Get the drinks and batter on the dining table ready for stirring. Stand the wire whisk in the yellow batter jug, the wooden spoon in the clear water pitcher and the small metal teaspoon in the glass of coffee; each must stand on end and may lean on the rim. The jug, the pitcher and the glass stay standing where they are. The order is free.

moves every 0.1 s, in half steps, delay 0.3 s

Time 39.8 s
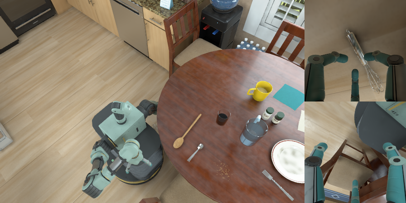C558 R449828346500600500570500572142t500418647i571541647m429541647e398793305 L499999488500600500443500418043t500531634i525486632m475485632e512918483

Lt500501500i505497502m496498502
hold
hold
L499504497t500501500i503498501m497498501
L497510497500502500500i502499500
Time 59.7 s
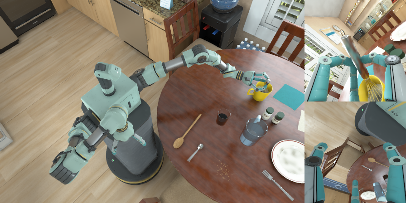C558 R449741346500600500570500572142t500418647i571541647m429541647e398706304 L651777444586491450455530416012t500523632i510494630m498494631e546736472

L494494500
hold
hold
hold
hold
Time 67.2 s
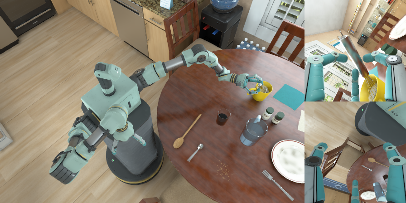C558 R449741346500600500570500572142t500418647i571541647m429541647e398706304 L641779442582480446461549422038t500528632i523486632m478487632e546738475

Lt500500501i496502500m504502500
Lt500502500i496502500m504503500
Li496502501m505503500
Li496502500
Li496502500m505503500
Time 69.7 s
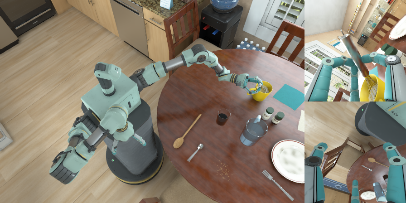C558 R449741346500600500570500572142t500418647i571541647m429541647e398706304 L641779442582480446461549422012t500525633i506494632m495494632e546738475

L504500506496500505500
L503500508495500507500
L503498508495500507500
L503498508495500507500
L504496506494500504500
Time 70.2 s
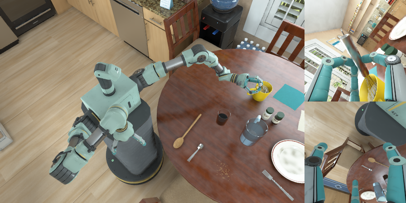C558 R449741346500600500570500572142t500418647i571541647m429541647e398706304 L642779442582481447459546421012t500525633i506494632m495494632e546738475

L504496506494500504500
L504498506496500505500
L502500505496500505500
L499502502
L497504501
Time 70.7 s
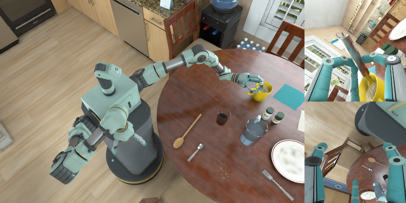C558 R449741346500600500570500572142t500418647i571541647m429541647e398706304 L644780444583482447457541419012t500525633i506494632m494494632e546739475

L496504500i489511489m510510490
hold
hold
L497496501
hold
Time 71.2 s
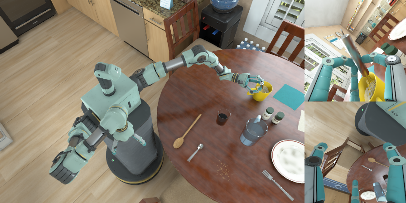C558 R449741346500600500570500572142t500418647i571541647m429541647e398706304 L644781444583482447457539419012t500525633i506494632m495494632e546740475

hold
hold
hold
hold
Lt500490495i491508491m508508493
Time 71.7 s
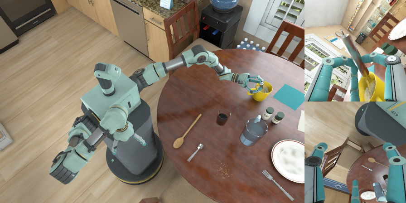C558 R449741346500600500570500572142t500418647i571541647m429541647e398706304 L644781444583483447457539419012t500525633i506494632m495494632e546740475

Lt500496499i497503498m503503498
Lt500501500i501500500m499500500
Lt500502500i502499500m498499500
Lt500503499i503498499m497499499
Lt500504499i503498499m496498499
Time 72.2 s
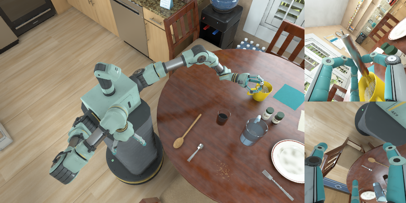C558 R449741346500600500570500572142t500418647i571541647m429541647e398706304 L644781444583483447457539419013t500526633i507494633m494494633e546740475

Lt500509501i515492500m481491499
Lt500511507i518491501m481491500
Lt500505504i515493501
Lt500499500
Lt500495496
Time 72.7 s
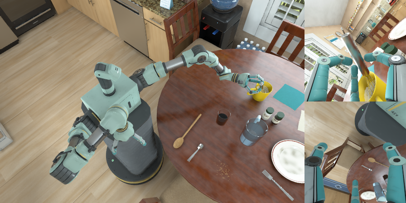C558 R449741346500600500570500572142t500418647i571541647m429541647e398706304 L644781444583483447457539419039t500536635i519488632m480487632e546740475

Lt500495496m499500500
Li501500500
hold
hold
L481498506i501500500m499500501
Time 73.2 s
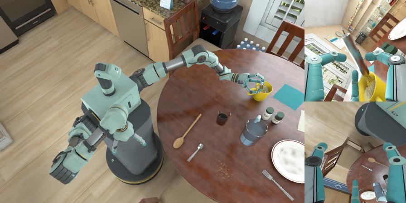C558 R449741346500600500570500572142t500418647i571541647m429541647e398706304 L644781444583483447457539419048t500532633i527484633m473484632e546740475

L462502511
L433506517
L409508519499496504500
L388506513491486514500
L379504503484476526500e463430531
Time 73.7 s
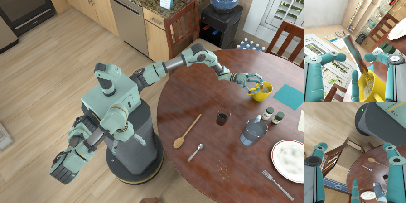C558 R450741346500600500570500572142t500418647i571541647m429541647e398706304 L640782446583483448457539419048t500532633i528484633m472484633e545738478

L385500493476466536500e464426516
L396496486473460543500
L406494481470458546500
L410496478469458548500
L410496477469460548500
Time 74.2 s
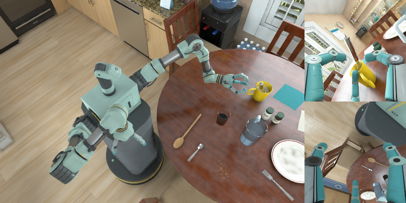C558 R449741346500600500570500572142t500418647i571541647m429541647e397706304 L618784447593493464466522408049t500532633i528484633m472484633e537724485

L409494474469462548500e471438474
L408494471469462548500e470440472
L407494469468462550500e472452485
L407498464468462550500e475466499
L405500462467464552500e480478507
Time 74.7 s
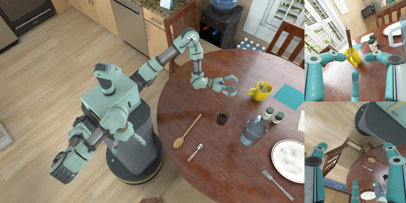C558 R449741346500600500570500572142t500418647i571541647m429541647e398706304 L601784443597521490491493401049t500532633i528484633m472484633e531711483

L406502460467466554500e481476499
L406502460469468554500e482476495
L412504460473472549500e488480493
L422506464477476545500e490484488
L439506470482482536500e492486486
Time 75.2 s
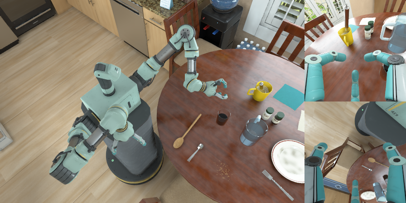C558 R449741346500600500570500572142t500418647i571541647m429541647e398706304 L583785435584553505523473407049t500532633i528484633m472484633e526705483

L457504479486486527500
L473502487492492516500
hold
hold
hold
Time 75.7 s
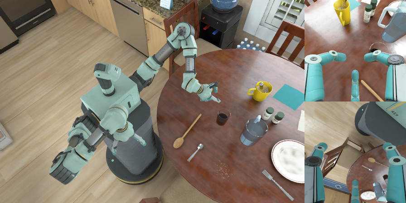C558 R449741346500600500570500572142t500418647i571541647m429541647e398706304 L570787429568573507541469414049t500532633i528484633m472484633e524702482

hold
hold
hold
L498496499498500499500
L499494497496500499500
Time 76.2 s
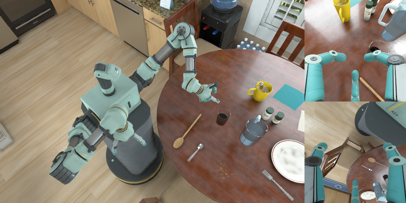C558 R449741346500600500570500572142t500418647i571541647m429541647e398706304 L570788429567574507542469415049t500532633i528484633m472484633e524702482

L502494494490498498500e500502504
L505492491484498498500
L509490488478498496500e496506516
L512486485474498496500e496506522
L513482482467498496500e494508526
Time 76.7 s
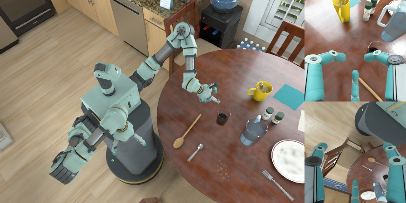C558 R449741346500600500570500572142t500418647i571541647m429541647e398706304 L571787428568573504543465417049t500532633i528484633m472484633e523702483

L515478478461498496500e493512534
L514476473456498496500e494516538
L513472471450500496500e492520544
L513468466448502497500e492524548
L510462463443504498500e492528550
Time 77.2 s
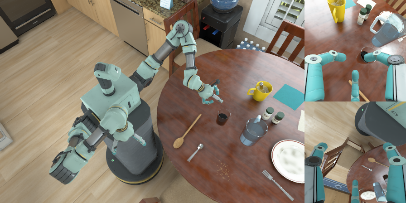C558 R449741346500600500570500572142t500418647i571541647m429541647e398706304 L574784424570570488543445428049t500532633i528484633m472484633e522704489

L506460462440508501500e491532552
L500456460437512502500e490536554
L493452457436516505500e491542557
L485450456437518508500e494550555
L474450456438524511500e495554552
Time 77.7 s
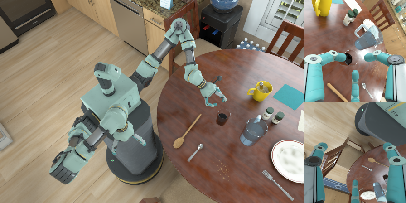C558 R449741346500600500570500572142t500418647i571541647m429541647e398706304 L577777415570559459540421454049t500532633i528484633m472484633e519710500

L463450456439528513500e497560552
L452454458442534517500e498564551
L440460460448540519500e502570546
L428466464454544521500e503572542
L416474468459548523500e508578535
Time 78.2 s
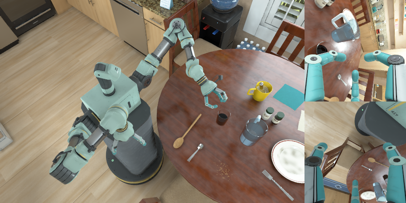C558 R449741346500600500570500572142t500418647i571541647m429541647e398706304 L572767405556539427542411485049t500532633i528484633m472484633e517720511

L406486473467552524500
L400498477477556526500
L393512483486558525500e518580513
L391524488494558526500e521580506
L391538495505558526500e526582499
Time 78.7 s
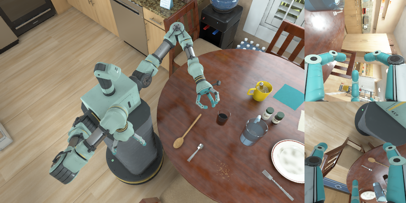C558 R449741346500600500570500572142t500418647i571541647m429541647e398706304 L555762398523522405553416493049t500532633i528484633m472484633e518735519

L395552501515556523500e529578492
L401564507524552520500e532576484
L410576513535550515500e535570477
L421584517543544512500e537564469
L434590522550538508500
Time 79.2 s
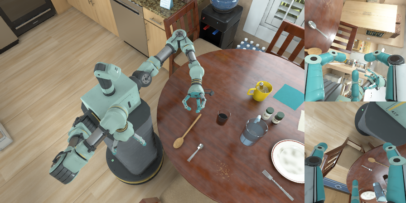C558 R449741346500600500570500572142t500418647i571541647m429541647e398706304 L532770396481525405560427469049t500532633i528484633m472484633e523751519

L450592524554532505500
Re502498501 L465590525558524501500e541550454
L481588527562518496500e543544450
L494582526561510491500e542530445
L507576526563502487500
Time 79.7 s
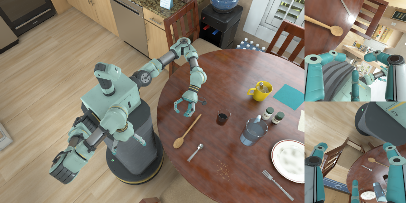C558 R449741346500600500570500572142t500418647i571541647m429541647e398706305 L519789401455550426552448432049t500532633i528484633m472484633e530762513

L519568524560496482500
L528556521559490480500
L535546520555484478500e535508441
L541536516550480476500e532500444
L544526515546476475500
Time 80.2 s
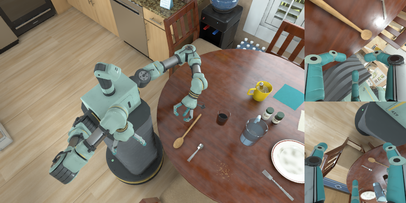C558 R449741346500600500570500572142t500418647i571541647m429541647e398706305 L521806407459579455548477415049t500532633i528484633m472484633e537767503

L544518513540474473500
L543510510536474473500
L542502508532474473500
L538496506528474477500
L535494505524474477500
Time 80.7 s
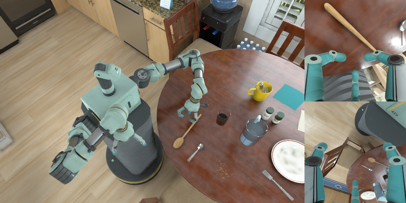C558 R449741346500600500570500572142t500418647i571541647m429541647e398705305 L530813411479595478559495420049t500532633i528484633m472484633e542767493

L529492503519476479500
L525490501516478480500
L521488502513482483500
L516490502509484486500
L511490500506488490500
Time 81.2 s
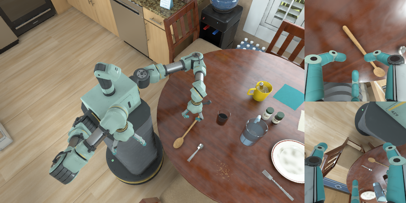C558 R449741346500600500570500572142t500418647i571541647m429541647e398705305 L539812412496600492572497431049t500532633i528484633m472484633e546765486

L506494500
L502496501501496496500
hold
hold
hold
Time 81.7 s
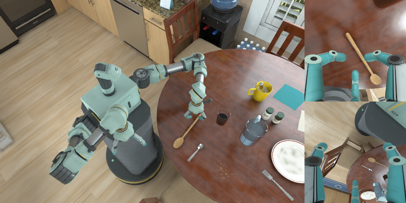C558 R449741346500600500570500572142t500418647i571541647m429541647e398705305 L542811412503600497577496437049t500532633i528484633m472484633e547764483

L498510499t500499500i499500500m501501500
L498526499t500496499i494503497m506504497
L498546499t500498500i497501500m503501500
L498558499t500497498i494503497m505503497
L498566499t500489495i486508493m514508493
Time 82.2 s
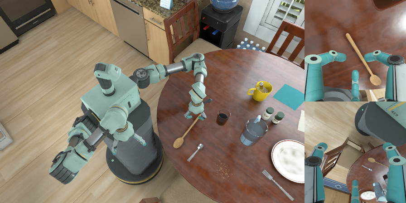C558 R449741346500600500570500572142t500418647i571541647m429541647e398705305 L542813412503600497577495437046t500530633i527485632m473485633e547764483

L498568499t500499501i500500501m500500501
L500556500501500498500t500502502
L498540499
L498520499
L498508499
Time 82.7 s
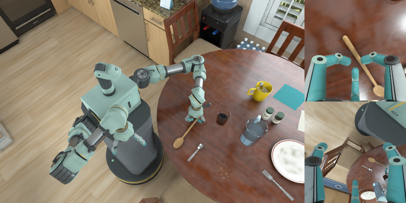C558 R449741346500600500570500572142t500418647i571541647m429541647e398705305 L542826412503600497578496437033t500526632i520488631m479488631e546770484

hold
hold
hold
hold
hold
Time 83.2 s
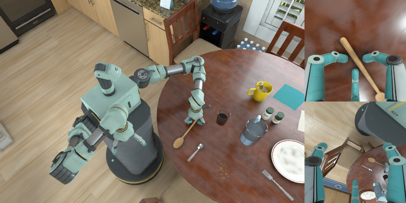C558 R449741346500600500570500572142t500418647i571541647m429541647e398705305 L542829412504600497577495437040t500528633i524486633m476486633e546771484

Lt500493500i496503500m505503500
hold
Li496503500
Lt500497500i496502500m505503500
Lt500498500i496502500m505503500
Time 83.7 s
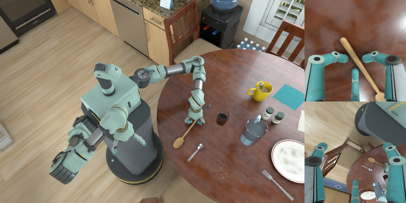C558 R449741346500600500570500572142t500418647i571541647m429541647e398705305 L542829412504600497578495437032t500523633i521488633m479488633e546771484

Lt500498500i496502500
Lt500497500i496502500m505503500
Lt500496500i496502500m505503500
Lt500496500i496502500m505503500
Lt500501500i496503500m505503500
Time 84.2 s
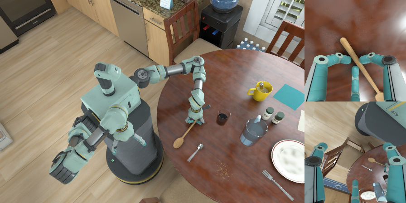C558 R449741346500600500570500572142t500418647i571541647m429541647e398705305 L542829412504600497578495437021t500519633i516491633m485492633e546771484

Li496503500m505503499
Li495503500m505504499
Lm505504499
Li495503499m505504499
Li495503499
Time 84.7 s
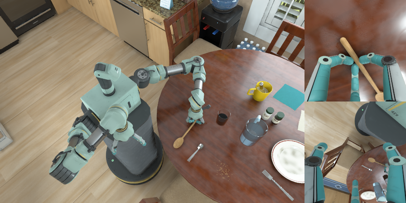C558 R449741346500600500570500572142t500418647i571541647m429541647e398705305 L542829412504600497577495437012t500519633i510494633m492494633e546771484

hold
Lt500492496i492505494m508505493
Lt500485491i485509485m516509484
Lt500481487i480511478m521512477
Li481512479m520513478
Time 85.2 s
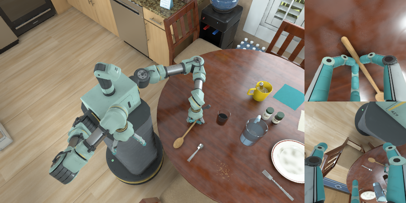C558 R449741346500600500570500572142t500418647i571541647m429541647e398705305 L542829412504600497577495437008t500520633i507496633m494496634e546771484

Li481513480m521514479
Lt500483489
hold
hold
L498488499
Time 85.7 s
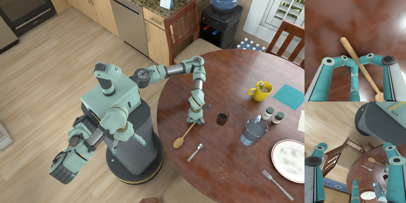C558 R449741346500600500570500572142t500418647i571541647m429541647e398705305 L542829412504600497577495437006t500517632i506495633m495495633e546771484

L499478497
L500460496m520514478
L501444492501502498500
L509420488498510493500
L515402484497518486500
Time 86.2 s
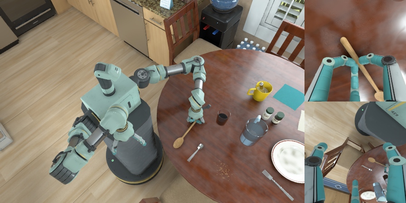C558 R449741346500600500570500572142t500418647i571541647m429541647e398705305 L543826412504600497578495437005t500517632i506495633m496495633e546770483

L523386479494532476500
L531378475493542467500
L540374473492550460500
L547374471491552456500
L555376468492550454500
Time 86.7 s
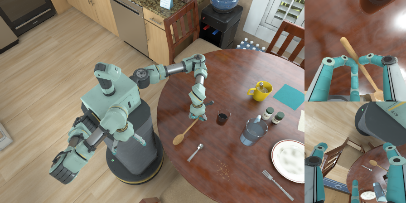C558 R449741346500600500570500572142t500418647i571541647m429541647e398705305 L547807408514599493566485426005t500517632i506495633m496495633e547761481

L562376466490550453500
L567378464490548453500
L572380463488546453500
L576384463488544453500
L581386462488542453500
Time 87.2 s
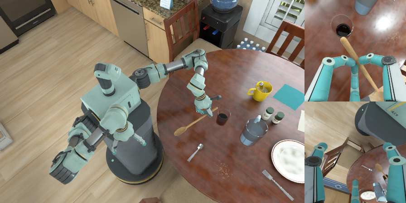C558 R449741346500600500570500572142t500418647i571541647m429541647e398705305 L560782401539589477528465411005t500517632i506495633m496495633e547751481

L584388459491540451500
L587390458491538450500
L589394457491536450500
L592398456492534448500e502494488
L594400455495532447500
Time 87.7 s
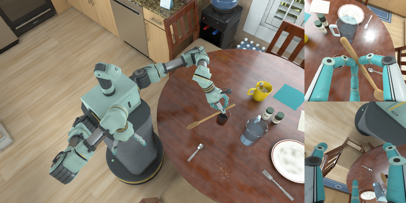C558 R449741346500600500570500572142t500418647i571541647m429541647e398705305 L577759392556571457488456411005t500517632i506495633m496495633e546747481

L595402453495532445500
L597406454499530442500
L597412454499530440500
L595422453505528438500
L590430455506528438500
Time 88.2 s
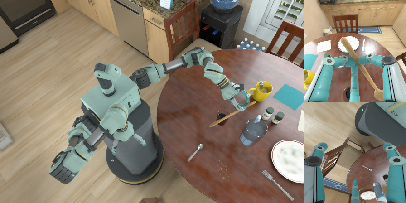C558 R449741346500600500570500572142t500418647i571541647m429541647e398705305 L598739383566546441452465419005t500517632i506495633m496495633e547746478

L574446462508524441500
L561460470509520448500
L543472476508516458500
L532482482508514469500
L523490485505510476500
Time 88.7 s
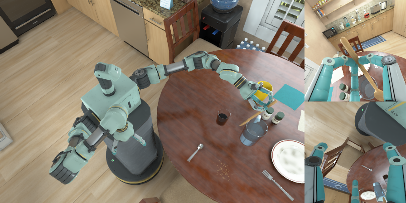C558 R450741346500600500570500572142t500418647i571541647m429541647e398705305 L616725374568522430429494430005t500517632i506495633m496495633e549747470

L515496489504506484500
L509498493
L501498496
hold
hold
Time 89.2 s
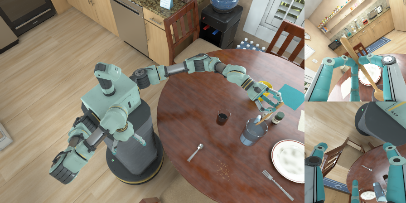C558 R449741346500600500570500572142t500418647i571541647m429541647e397705305 L622724371566514426425509435005t500517632i506495633m496495633e550749467

hold
hold
L496514499
L497532497503500499500
L496560494504500500500
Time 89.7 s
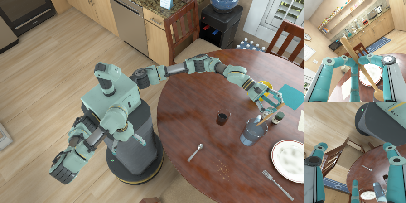C558 R449741346500600500570500572142t500418647i571541647m429541647e397705305 L622724371566514426425509435005t500517632i506495633m496495633e550749467

L495580492507502498500
L494602487511502500500
L496616483513502501500
L497622480515500501500
L498624478517500500500
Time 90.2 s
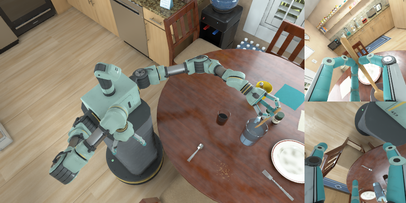C558 R449741346500600500570500572142t500418647i571541647m429541647e398705305 L622736369565516426424511435005t500517632i506495633m496495633e550754469

L495614479517500500500
L494604481517500500500
L496586483515500501500
L497568486513500501500
L497548490
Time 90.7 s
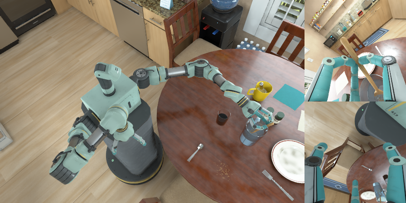C558 R449741346500600500570500572142t500418647i571541647m429541647e398705305 L622761365565525428424518437005t500517632i506495633m496495633e550763468

L496532494506500500500
L497516497
L496506499
L496500500
hold
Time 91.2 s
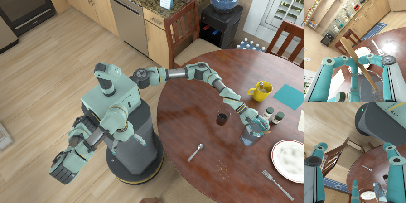C558 R449741346500600500570500572142t500418647i571541647m429541647e398705305 L622772363565529430424522439005t500517632i506495633m496495633e551766466

hold
hold
Lt500485490i483511482m517512481
Lt500495497i496504492m503504492
Lt500506500i512494499m487494499
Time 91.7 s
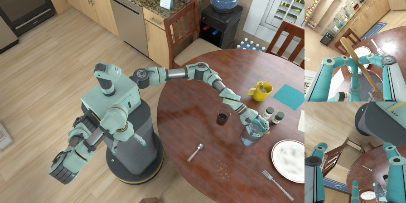C558 R449741346500600500570500572142t500418647i571541647m429541647e398705305 L622773363565530430424522439005t500517632i506495633m496495633e551766466

Lt500511502i518491500m481491500
Lt500512502i518492502m482492501
Lt500507501m489494501
Lt500501500i504498501
Lt500499499
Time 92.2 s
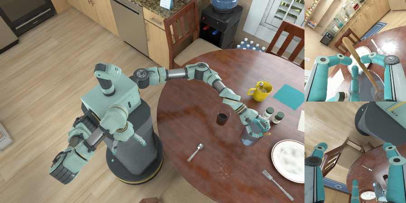C558 R449741346500600500570500572142t500418647i571541647m429541647e398705305 L622773363565530430424522439033t500527633i520488632m480488632e551766466

hold
hold
hold
hold
L483492511t500499500i499500500m501501500e498494512
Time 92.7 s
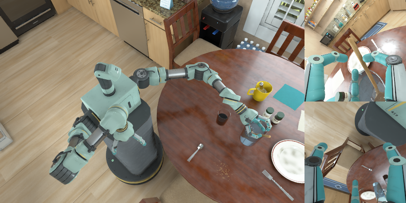C558 R449741346500600500570500572142t500418647i571541647m429541647e398705305 L622773363565530430424522439041t500528633i524486633m476486632e551766466

L470488523e496494528
L445484539e492492550
L420482547504502500500
L397486544519512501500
L381492536533522504500
